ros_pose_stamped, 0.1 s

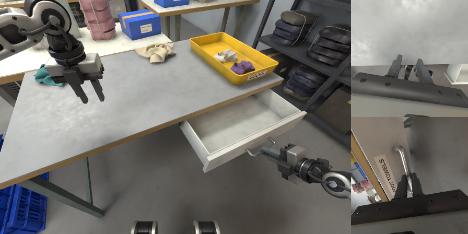R 394 -338 648, 73 36 -58, -52 -25 -82, 12. L 456 244 862, 0 0 -100, 19 -98 0, 36. Base. Head 0 49. Camera 119 0 1160, 66 0 -75, 0 -100 0
right_pose: {position: {x: 0.3938, y: -0.3379, z: 0.6477}, orientation: {x: -0.753, y: 0.471, z: -0.243, w: 0.390}}
right_gripper: {position: 0.0118}
left_pose: {position: {x: 0.4565, y: 0.2442, z: 0.8620}, orientation: {x: -0.995, y: -0.098, z: 0.001, w: 0.001}}
left_gripper: {position: 0.0364}
base: {forward: 0.0000, left: 0.0000, turn_left: 0.000}
head: {pan: 0.000, tilt: 0.850}

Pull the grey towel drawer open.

right_pose: {position: {x: 0.3868, y: -0.3394, z: 0.6487}, orientation: {x: -0.751, y: 0.474, z: -0.241, w: 0.392}}
right_gripper: {position: 0.0000}
left_pose: {position: {x: 0.4561, y: 0.2444, z: 0.8621}, orientation: {x: -0.995, y: -0.098, z: 0.001, w: 0.001}}
base: {forward: 0.0001, left: 0.0000, turn_left: 0.000}
head: {pan: -0.001, tilt: 0.853}
